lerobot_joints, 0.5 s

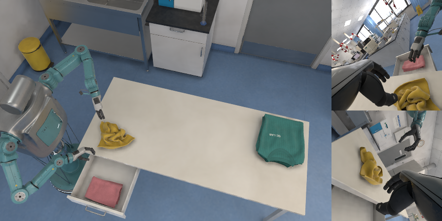R joints 30 45 -62 128 9 -39 14, 405 -58 917, 50 16 -85, 38 84 38, 40, tips 15 19 125, 21 74 125, 4 75 125. L joints 100 73 -93 132 83 -44 12, 415 186 1083, 11 -13 -99, -64 75 -17, 45, tips 15 -17 124, 21 -77 125, 4 -77 125. Torso joints 348. Base. Camera 1165 -572 2678, -18 49 -85, 95 30 -3
{"right_j1.pos": 29.5, "right_j2.pos": 45.5, "right_j3.pos": -61.7, "right_j4.pos": 128.1, "right_j5.pos": 9.0, "right_j6.pos": -39.4, "right_j7.pos": 14.0, "right_grip.pos": 42, "right_thumb_x.pos": 15.2, "right_thumb_y.pos": 19.5, "right_thumb_z.pos": 124.7, "right_index_x.pos": 21.1, "right_index_y.pos": 74.5, "right_index_z.pos": 125.3, "right_middle_x.pos": 4.0, "right_middle_y.pos": 74.7, "right_middle_z.pos": 125.3, "left_j1.pos": 99.6, "left_j2.pos": 73.4, "left_j3.pos": -92.6, "left_j4.pos": 131.6, "left_j5.pos": 82.9, "left_j6.pos": -44.0, "left_j7.pos": 12.3, "left_grip.pos": 47, "left_thumb_x.pos": 14.8, "left_thumb_y.pos": -16.9, "left_thumb_z.pos": 124.2, "left_index_x.pos": 21.2, "left_index_y.pos": -77.0, "left_index_z.pos": 125.2, "left_middle_x.pos": 4.2, "left_middle_y.pos": -76.7, "left_middle_z.pos": 125.3, "t1.pos": 348.5, "forward.pos": 0.0, "left.pos": 0.0, "turn_left.pos": 0.0}

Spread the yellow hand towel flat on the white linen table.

{"right_j1.pos": 35.9, "right_j2.pos": 40.6, "right_j3.pos": -70.3, "right_j4.pos": 124.9, "right_j5.pos": 9.2, "right_j6.pos": -38.5, "right_j7.pos": 2.5, "right_grip.pos": 42, "right_thumb_x.pos": 15.3, "right_thumb_y.pos": 19.1, "right_thumb_z.pos": 124.8, "right_index_x.pos": 21.1, "right_index_y.pos": 74.7, "right_index_z.pos": 125.7, "right_middle_x.pos": 4.0, "right_middle_y.pos": 74.3, "right_middle_z.pos": 125.6, "left_j1.pos": 99.5, "left_j2.pos": 73.4, "left_j3.pos": -92.6, "left_j4.pos": 131.6, "left_j5.pos": 82.9, "left_j6.pos": -44.0, "left_j7.pos": 12.3, "left_grip.pos": 47, "left_thumb_x.pos": 14.9, "left_thumb_y.pos": -16.9, "left_thumb_z.pos": 124.2, "left_index_x.pos": 21.2, "left_index_y.pos": -76.7, "left_index_z.pos": 125.1, "left_middle_x.pos": 4.2, "left_middle_y.pos": -76.8, "left_middle_z.pos": 125.3, "t1.pos": 348.5, "forward.pos": 0.0, "left.pos": 0.2, "turn_left.pos": 0.0}
